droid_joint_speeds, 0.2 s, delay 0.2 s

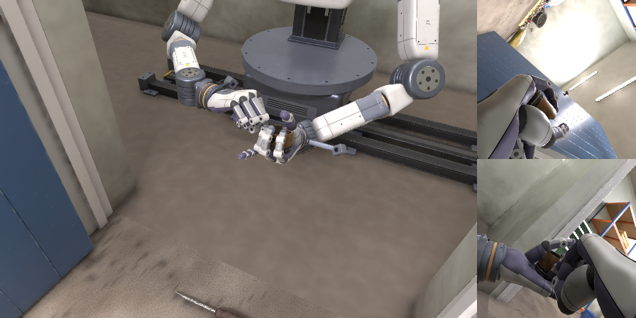R joints 30 22 -45 84 -54 33 82, 567 56 318, 36 74 -57, 7 59 80, 0, tips 21 44 80, 18 48 124, 6 44 74, -10 40 67, -22 38 60. L joints 26 21 -62 76 -109 -61 -47, 596 94 375, 35 -10 93, -93 10 36, 15, tips 15 -27 124, 22 -52 99, 3 -61 115, -12 -51 95, -37 -120 88. Torso joints 122. Base. Camera 1093 230 746, -68 -30 -67, -41 91 1

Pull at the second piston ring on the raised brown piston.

[0.01, -0.01, -0.01, -0.01, -0.01, -0.01, 0.00, 1.00, 0.000, 0.000, 0.000, 0.000, 0.000, 0.000, 0.000, 0.000, 0.000, 0.000, 0.000, 0.000, 0.000, 0.000, 0.000, 0.00, 0.00, 0.00, 0.00, 0.00, 0.00, 0.00, 1.00, 0.000, 0.000, 0.000, 0.000, 0.000, 0.000, 0.000, 0.000, 0.000, 0.000, 0.000, 0.000, 0.000, 0.000, 0.000, 0.000, 0.000, 0.000, 0.00]
